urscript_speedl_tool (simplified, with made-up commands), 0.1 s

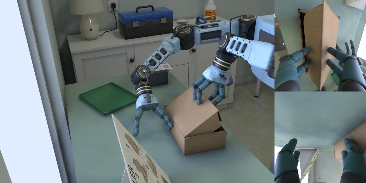R 21 621 884, 16 67 -72, 97 1 23, 112, tips 19 -66 131, 19 68 130, -19 68 131, -19 -66 131. L 210 525 910, -41 91 -10, -88 -42 -21, 41, tips 19 25 130, 19 -32 131, -19 -33 131, -19 24 130. Base. Camera 661, -3 46 89, 100 6 0

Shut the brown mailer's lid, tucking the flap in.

right: speedl(in_tool([0.000, 0.000, 0.000, 0.00, 0.00, 0.00]), a=5)
right: rq_move(0)
right: set_thumb([0.000, 0.000, 0.000])
right: set_index([0.000, 0.000, 0.000])
right: set_middle([0.000, 0.000, 0.000])
right: set_ring([0.000, 0.000, 0.000])
left: speedl(in_tool([0.007, -0.050, 0.052, -0.58, -0.03, 0.04]), a=5)
left: rq_move(164)
left: set_thumb([0.000, 0.000, 0.000])
left: set_index([0.000, 0.000, 0.000])
left: set_middle([0.000, 0.000, 0.000])
left: set_ring([0.000, 0.000, 0.000])
set_base([0.000, 0.000, 0.00])
